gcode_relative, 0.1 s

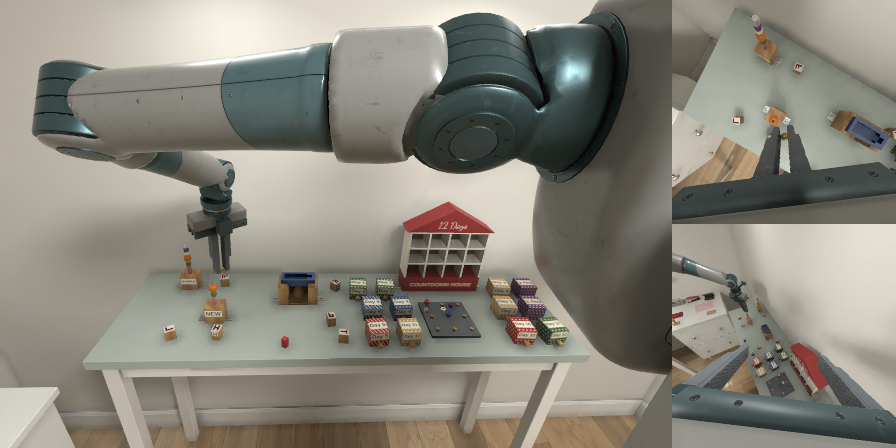R 541 -32 598, 23 72 -65, 91 -40 -13, 128. L 436 696 173, 8 9 -99, 75 -66 0, 13. Base. Camera -265 318 662, 90 11 -43, 13 -99 4

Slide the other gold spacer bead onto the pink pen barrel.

T2 G91 G1 X-0.3 Y3.9 Z-1.6 A0.0 B0.0 C0.7 S11.1
